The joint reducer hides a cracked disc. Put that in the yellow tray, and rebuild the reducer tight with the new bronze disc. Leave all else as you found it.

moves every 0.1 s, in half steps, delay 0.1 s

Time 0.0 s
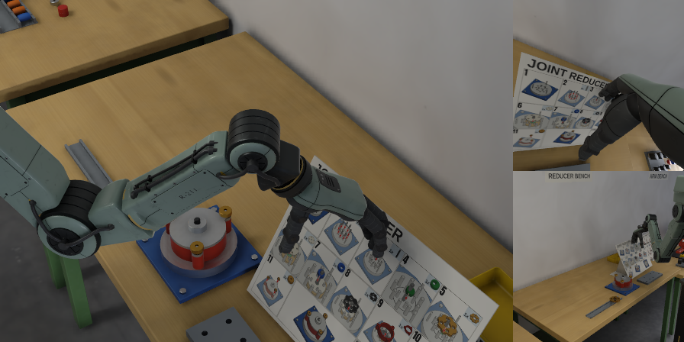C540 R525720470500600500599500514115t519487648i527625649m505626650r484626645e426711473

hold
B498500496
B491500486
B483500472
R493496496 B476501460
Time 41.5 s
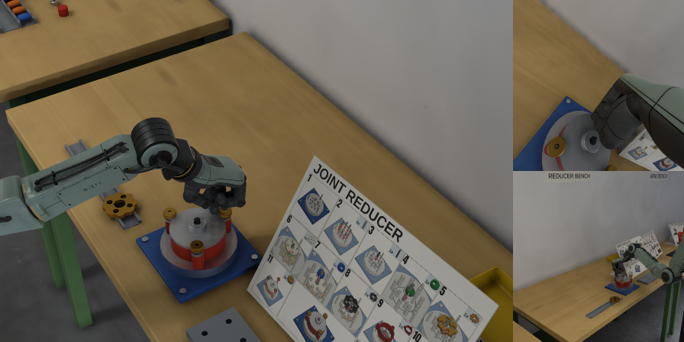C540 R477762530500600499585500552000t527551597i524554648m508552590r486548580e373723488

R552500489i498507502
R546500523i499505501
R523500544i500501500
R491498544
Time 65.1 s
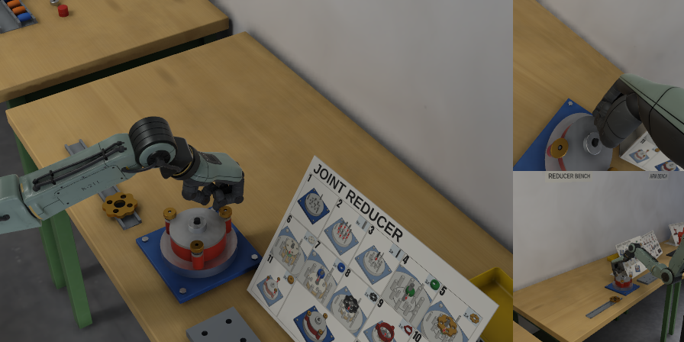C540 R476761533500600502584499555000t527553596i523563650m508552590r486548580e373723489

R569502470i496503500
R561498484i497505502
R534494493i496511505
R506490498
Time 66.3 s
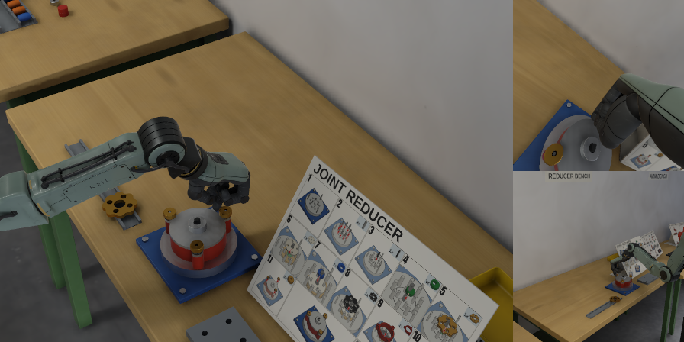C540 R479762534498600502583501556000t527551597i524552647m508552590r486548580e377722489

R544496439i496508502
R508504488502500502500i496509502 B500500500
Ri496510503
Ri495510502
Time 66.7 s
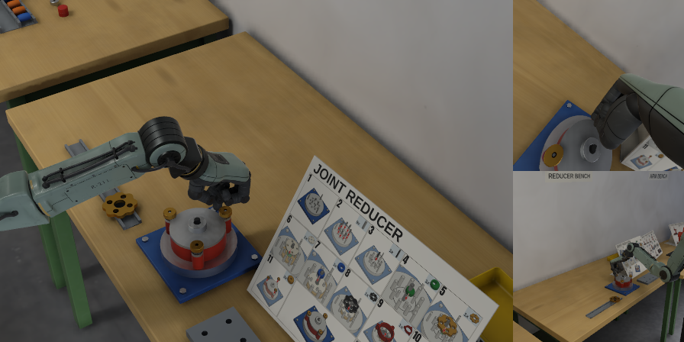C540 R478762535497600503583501556000t527551597i524555648m508552590r486548580e377722489

Ri495511502
hold
R510500486i495511503
R510500488i495512503
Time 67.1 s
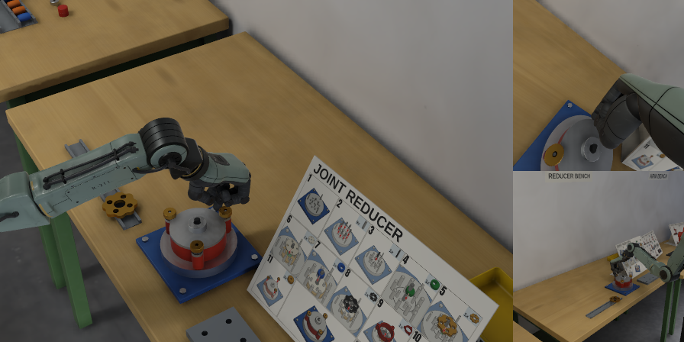C540 R478762534497600503583501556000t527552597i524555648m508552590r486548580e377722489

R508500492i495512503
Ri495512503
R508502494
R506500494i495512503
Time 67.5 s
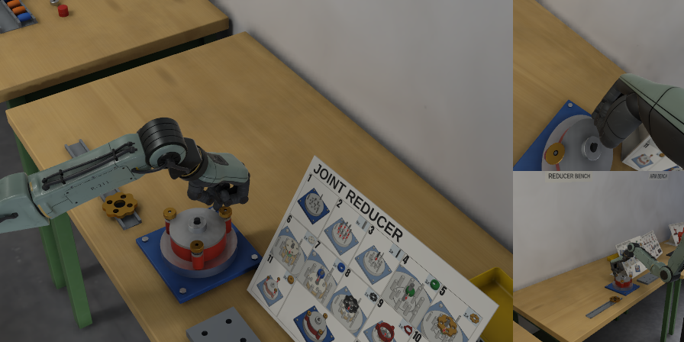C540 R478762534497600503583501556000t527553597i523557649m508552590r486548580e376722490

R504500496
R504500496i495511502
R504500498i495510502
R504500498i494512502
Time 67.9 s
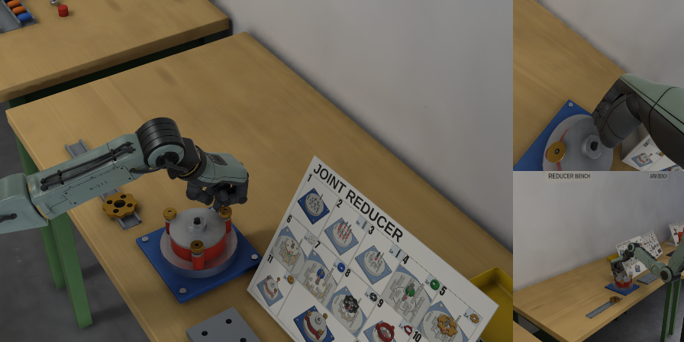C540 R477762534497600503583501556000t527553596i523559649m508552590r486548580e376722489

R500500502496504496500i494515503
R494496504494506494500i496508502
R496496504496506494500i496504501
R498500502498502498500i499492498
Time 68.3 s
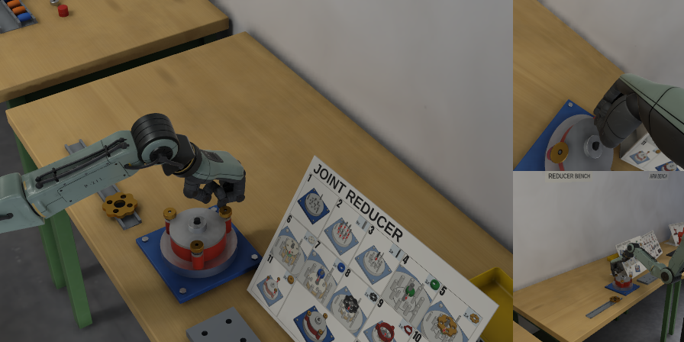C540 R476761535500600500585500553000t527553596i521570652m508552590r486548580e374723490

Ri501489497
Ri501491498
Ri501495499
hold
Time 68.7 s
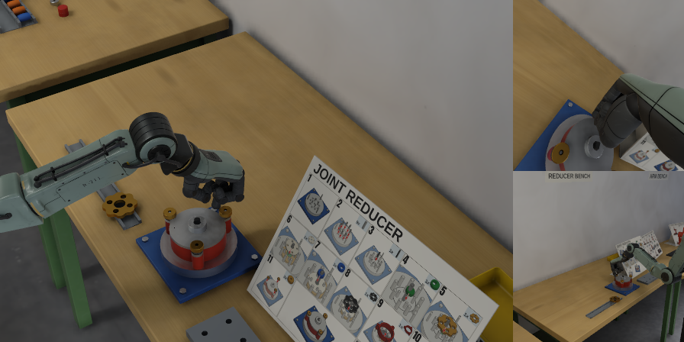C540 R476761535500600500585500553000t527553596i523559649m508552590r486548580e373723490

hold
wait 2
R498498500
hold
hold
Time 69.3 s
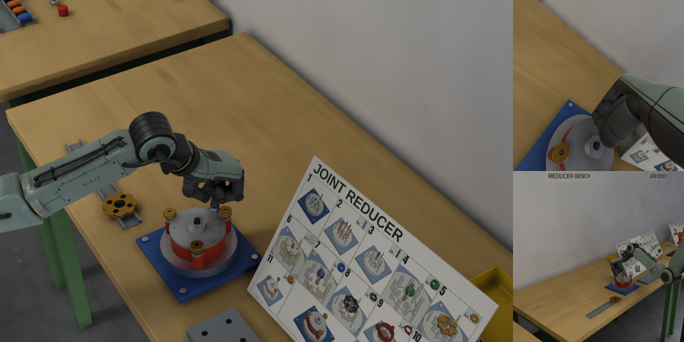C540 R476761535500600500585500553000t527553596i523558649m508552590r486548580e373723490

R502500496
R504500490
R507500470
R514500450
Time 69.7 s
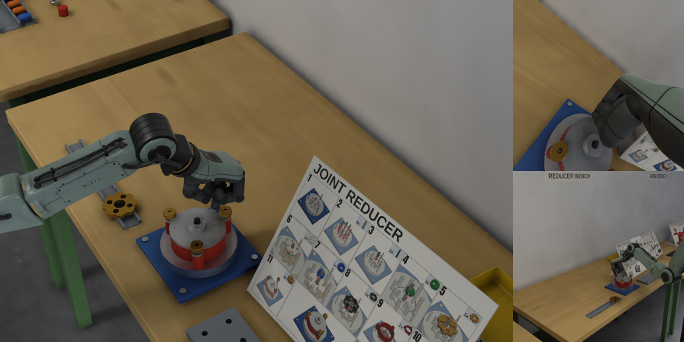C540 R477761533500600500585500553000t527553596i523558649m508552590r486548580e373723490

R536500455500502500500
R551502478
R540502493i499505502
Ri499504501
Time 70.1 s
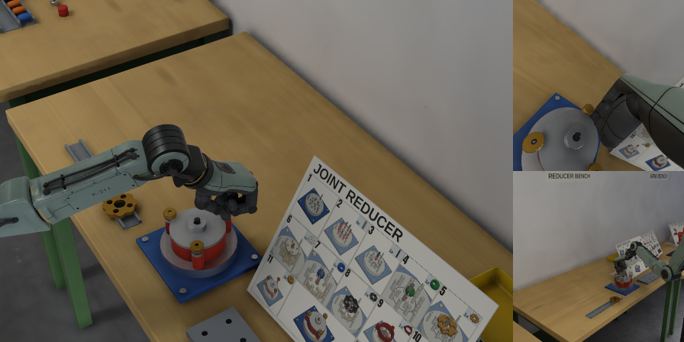C540 R484761526500600500585500552000t527552597i523557649m508552590r486548580e378721488

Ri500501500
Ri500499500
hold
hold
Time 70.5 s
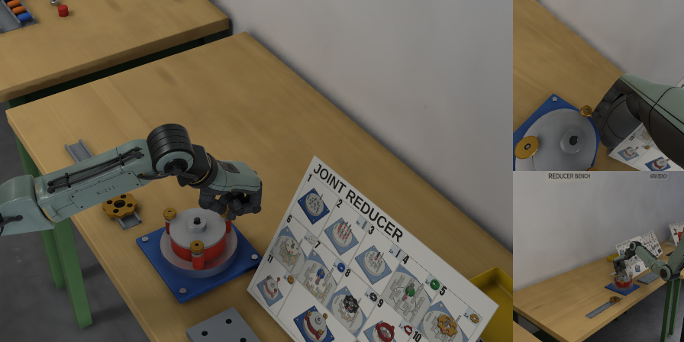C540 R484761526500600500585500552000t527553596i523558649m508552590r486548580e379721488

hold
R502502500
hold
hold
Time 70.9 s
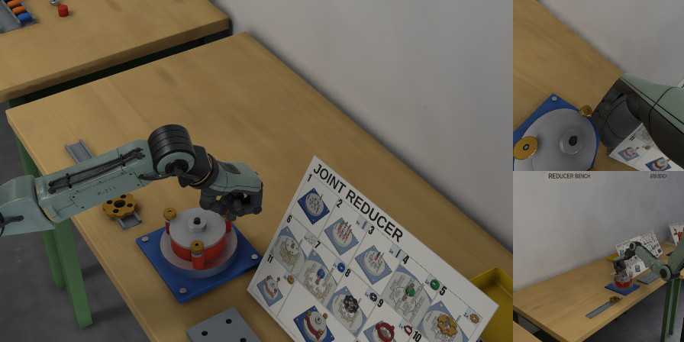C540 R485761526500600500585500552000t527553596i523557649m508552590r486548580e379721488

hold
hold
R509500524
R512500548
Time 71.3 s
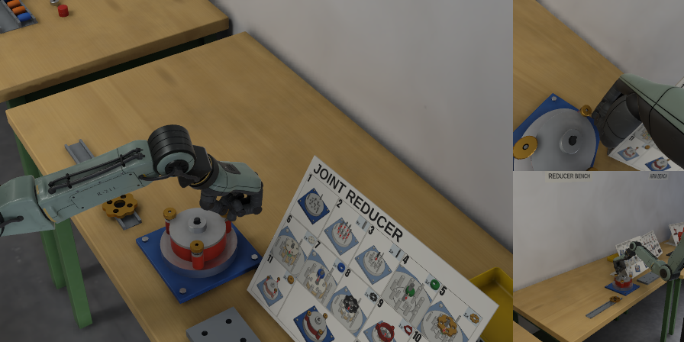C540 R485762527500600500585500552000t527553596i523557649m508552590r486548580e379721488

R490498548
R461500535i500499500
R450500500
R455500468
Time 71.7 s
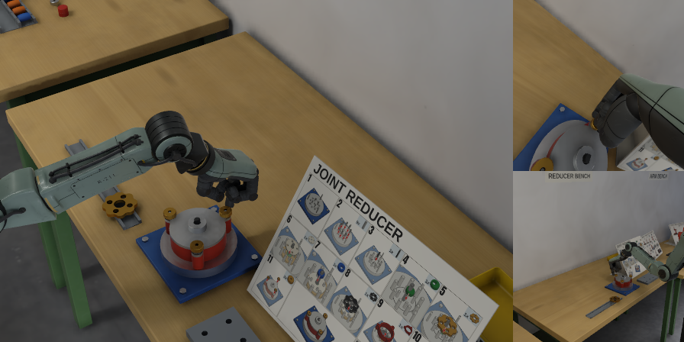C540 R481761535500600500585500552000t527553596i523561650m508552590r486548580e378721491

R488502448i501495499
R522504439i501494498
R556504442
R578506451i498494498
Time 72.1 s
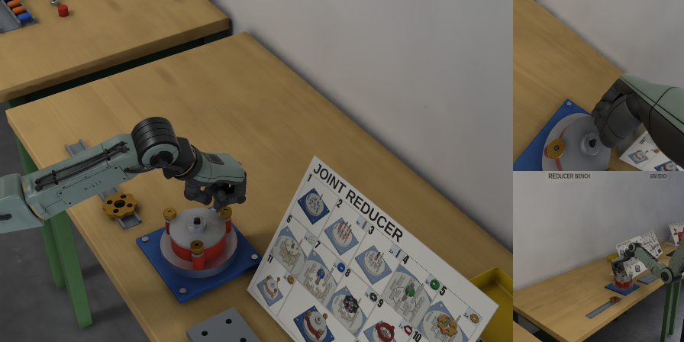C540 R477761533499600502584499555000t527553596i525561650m508552590r486548580e374723489

R577502473i498494498
R511506486502500502500i498504502 B500500500
R505502480i498508504
Ri498507503
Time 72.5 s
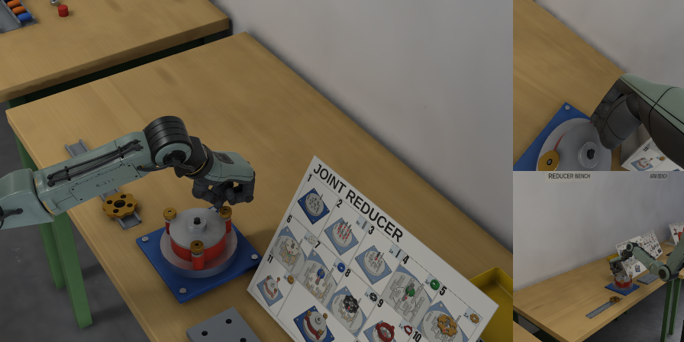C540 R480762535496600504583501555000t527551597i525549646m508552590r486548580e379721490

Ri497510504
Ri497511504
R517504485i496512504
R512502491496504496500i496514505
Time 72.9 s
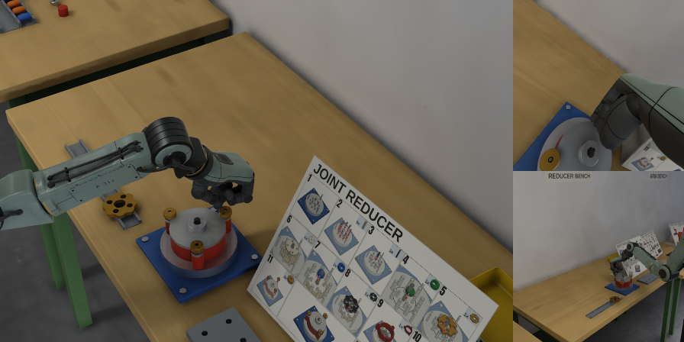C540 R480762535496600504583501556000t527551597i525549646m508552590r486548580e379721490

R506500500492506492500i496516505
R504498504492506492500i495516505
Ri496514504
Ri496512503
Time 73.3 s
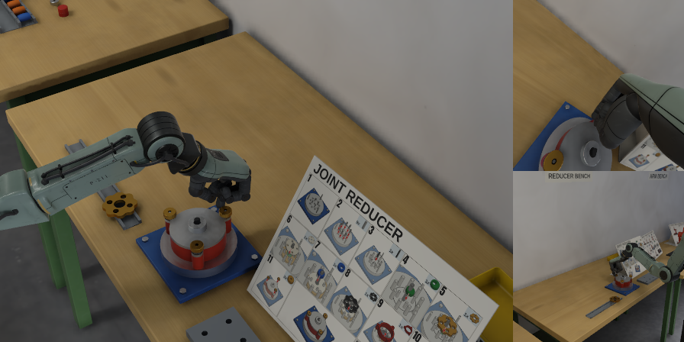C540 R480762535500600499585500552000t527552597i523560650m508552590r486548580e376722491

Ri497505501
hold
hold
Ri498500500
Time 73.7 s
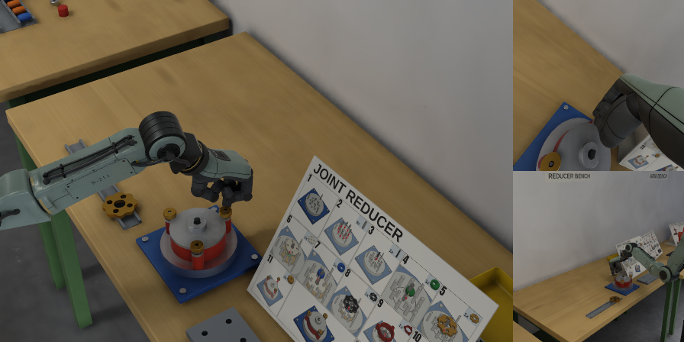C540 R480762535500600499585500552000t527553596i522565651m508552590r486548580e376722491

Ri499498499
R500500498i499497499
Ri499495499
hold
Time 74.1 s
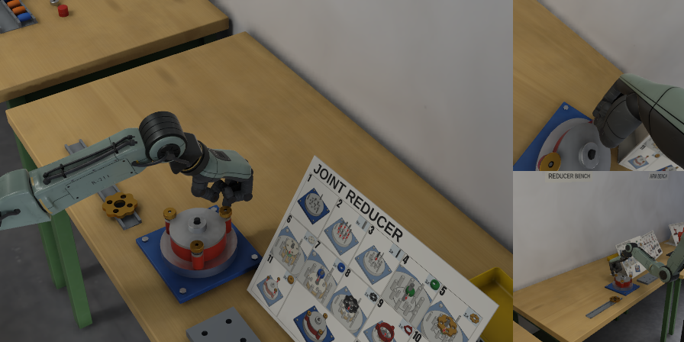C540 R480762535500600499585500552000t527553596i522565651m508552590r486548580e376722491

Ri500495498
Ri499497499
Ri499499499
R498498500i499499500
R494496502
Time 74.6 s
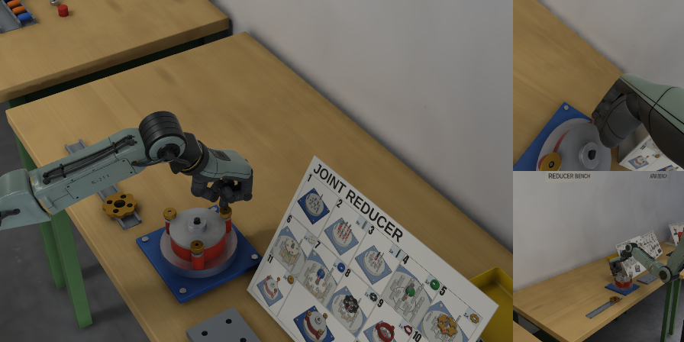C540 R480762536500600499585500553000t527553596i523559649m508552590r486548580e376722491

R488496497
R483498479
R484498461i500498499
R500500452
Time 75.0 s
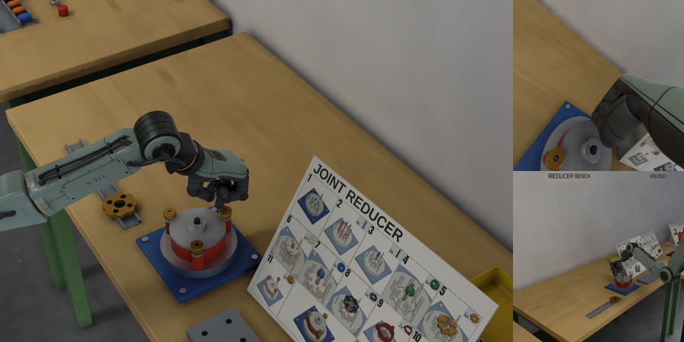C540 R478761534500600500585500553000t527553596i523558649m508552590r486548580e374723490

R522502447
R544504448498504500500i500490497
R558504451i500491497
R555502449i499496499
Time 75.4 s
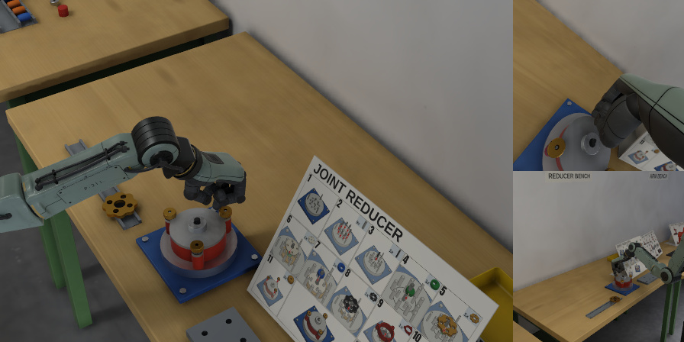C540 R477761533499600502583500555000t527553596i525559650m508552590r486548580e375722489

R545498442494508496500i498500500
hold
R509504486502500500500i497503501 B500500500
Ri497504501
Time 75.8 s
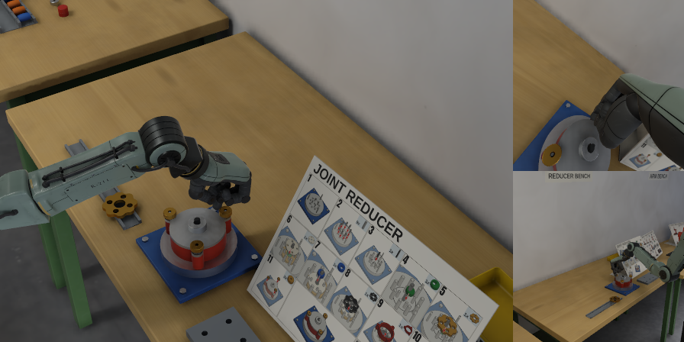C540 R479761534498600502584501555000t527552597i525552647m508552590r486548580e377721489

Ri497505501
hold
Ri497504501
R513500485
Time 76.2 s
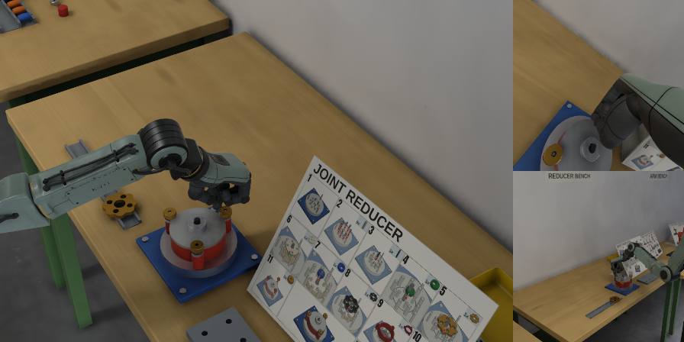C540 R478762534497600504583500556000t527551597i524553647m508552590r486548580e377722490

R511500485
R509500488i497505501
R508500490
R508500492i497505501
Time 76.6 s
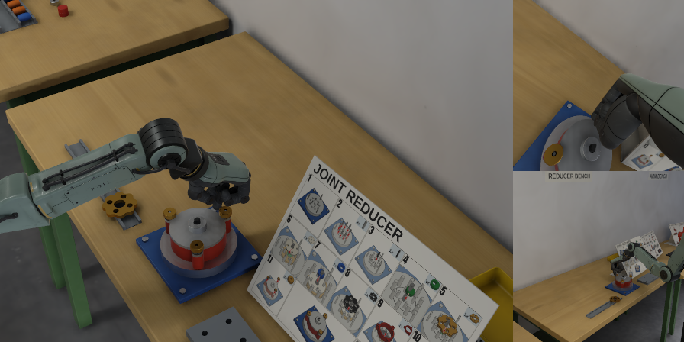C540 R478762534497600504583501555000t527551597i524554648m508552590r486548580e376722490

R506500492i497506502
R504500494
R504500496i496507502
Ri496508502
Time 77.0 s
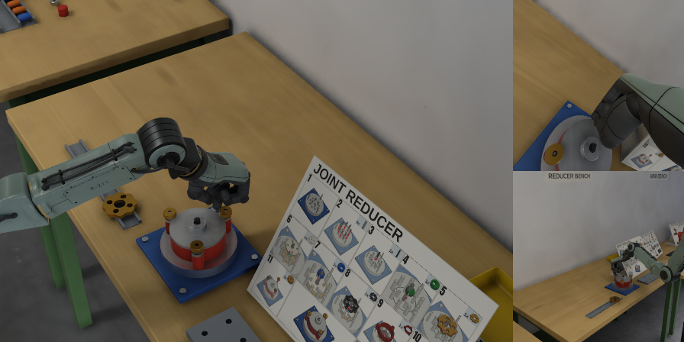C540 R478761534497600504583500555000t527552597i524555648m508552590r486548580e376722490

R504500498i496508502
R500498500496502498500i496508502
R498494504494504496500i496508502
R498480506494504496500
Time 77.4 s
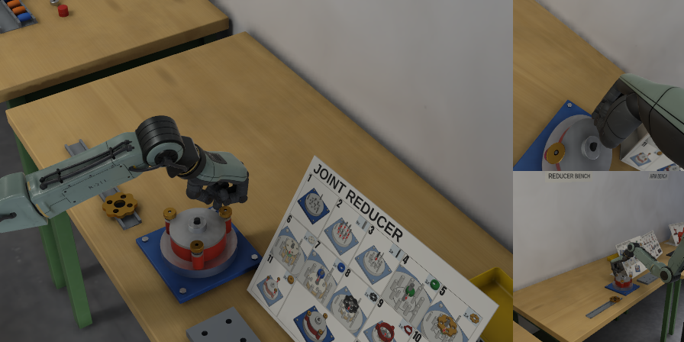C540 R478761534498600502584501554000t527552597i523558649m508552590r486548580e375722490

R500464504
R504464494498502500500i499500500
R513474483i500496499
R524486467i501496499
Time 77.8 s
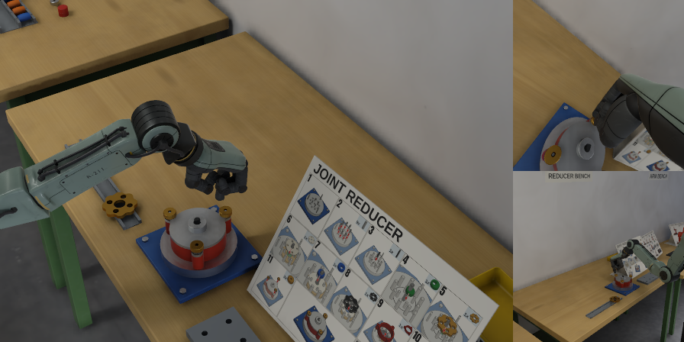C540 R478755534500600499585501552000t527553596i522562650m508552590r486548580e376722491

R532498454
R530502453
R522502467
R511500483
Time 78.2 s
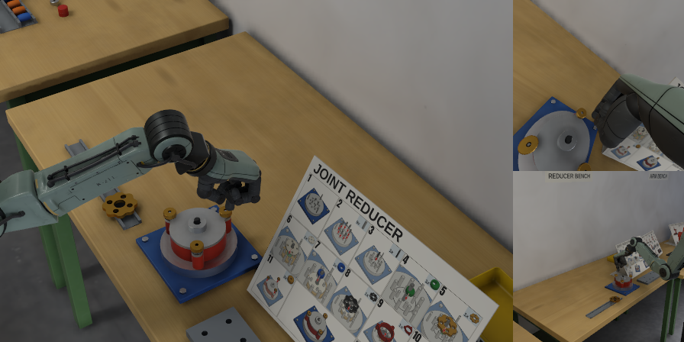C540 R484754525500600499585501553000t527553596i523558649m508552590r486548580e380720489

hold
hold
hold
hold
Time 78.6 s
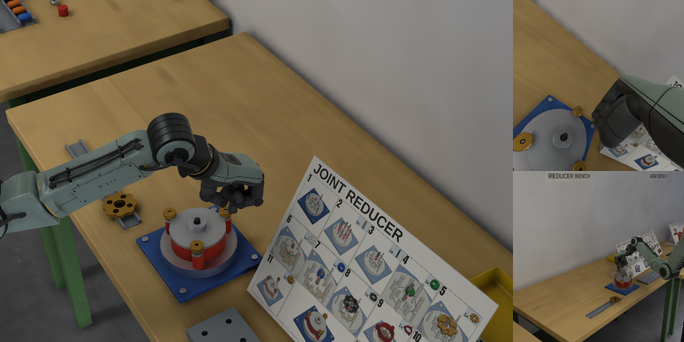C540 R485754523500600499585501552000t527553596i523558649m508552590r486548580e381720488

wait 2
R500508500
R500516500
R498522500
R498524500
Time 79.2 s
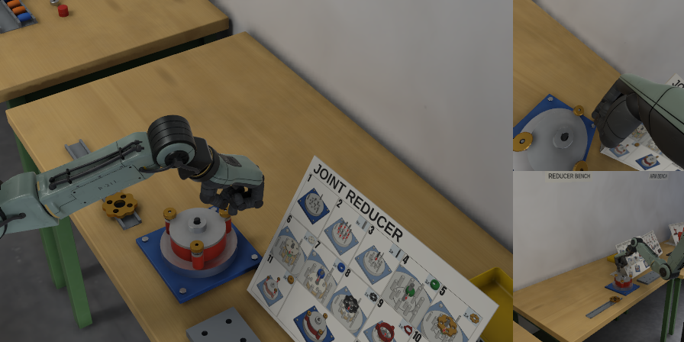C540 R485755523500600499585501552000t527553596i523558649m508552590r486548580e381720488

R498524500
R500518502
R507512518
R514506535
